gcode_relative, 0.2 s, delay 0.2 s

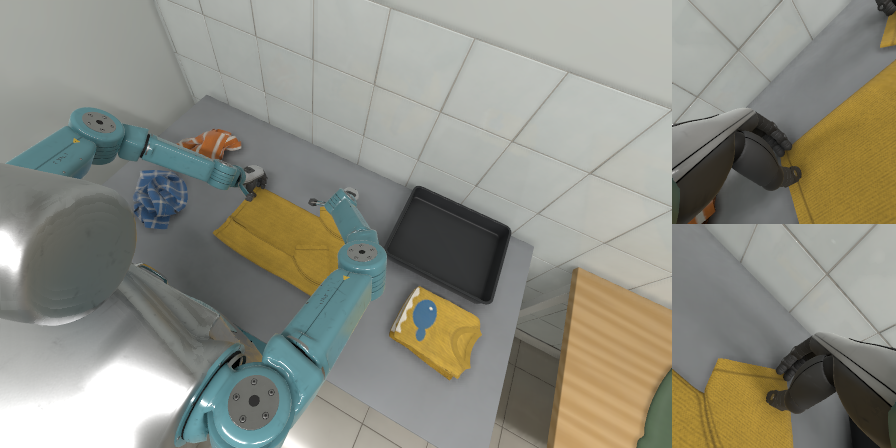R 634 -135 796, 0 0 -100, 100 0 0, 27, tips 15 26 125, 21 68 125, 4 68 125. L 558 168 796, 0 0 -100, -100 0 0, 27, tips 15 -26 124, 21 -68 125, 4 -68 125. Base. Camera 107 -290 1692, 45 16 -88, 45 -89 7

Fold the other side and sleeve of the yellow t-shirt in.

T1 G91 G1 X-2.6 Y0.3 Z0.1 A0.0 B0.0 C0.0 S10.6
T1 M100 (thumb) -0.1 3.8 0.1
T1 M100 (index) 0.0 -2.9 0.4
T1 M100 (middle) 0.0 -4.6 0.0
T2 G91 G1 X-2.8 Y0.4 Z0.9 A0.0 B0.0 C0.0 S14.5
T2 M100 (thumb) -0.1 -2.1 0.0
T2 M100 (index) 0.0 3.2 0.0
T2 M100 (middle) 0.0 3.7 -0.1
